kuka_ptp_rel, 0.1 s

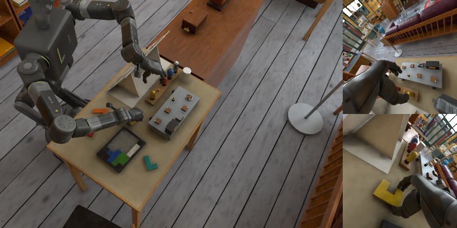R joints 91 47 -118 97 -78 26 156, 476 -153 19, 1 1 -100, 46 89 1, 50, tips 15 12 124, 24 78 126, 7 78 125, -9 40 59, -21 39 54. L joints 109 -3 -89 65 69 -96 86, 554 -70 311, 0 0 -100, -94 -35 0, 61, tips 15 -9 124, 24 -85 125, 6 -85 126, -10 -41 66, -21 -39 59. Torso joints 324. Base. Camera 708 -929 1495, -2 51 -86, 97 22 10

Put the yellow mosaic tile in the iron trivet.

R: PTP_REL {A1 -1.96, A2 0.61, A3 4.53, A4 -2.88, A5 5.72, A6 6.60, A7 -11.19}
R: GRIP(35.4)
L: PTP_REL {A1 -0.07, A2 -0.02, A3 -0.04, A4 -0.02, A5 -0.03, A6 0.05, A7 0.01}
L: GRIP(61.4)
